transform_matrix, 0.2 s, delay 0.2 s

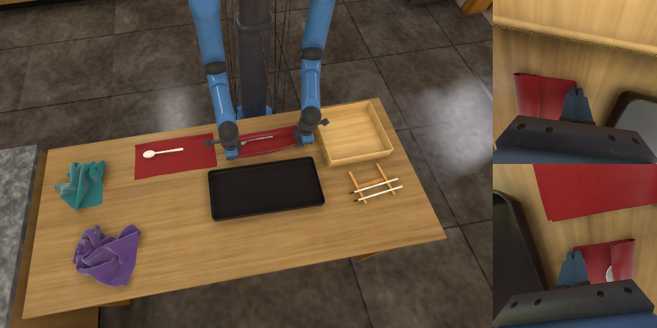R 434 -211 14, -5 0 -100, -100 0 5, 3. L 429 107 14, -5 0 -100, 100 -1 -5, 3. Base. Camera 1021 -232 1121, -44 6 -90, 18 98 -2
right matrix: 0.002 -0.999 -0.047 0.434 -1.000 -0.002 -0.003 -0.211 0.003 0.047 -0.999 0.014; gripper: 0.003
left matrix: 0.006 0.999 -0.047 0.429 1.000 -0.006 -0.005 0.107 -0.005 -0.047 -0.999 0.014; gripper: 0.003
base: 0.000 0.000 0.000

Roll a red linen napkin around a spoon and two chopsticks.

right matrix: 0.002 -0.999 -0.047 0.433 -1.000 -0.002 -0.003 -0.211 0.003 0.047 -0.999 0.014
left matrix: 0.006 0.999 -0.047 0.427 1.000 -0.006 -0.005 0.107 -0.005 -0.047 -0.999 0.013
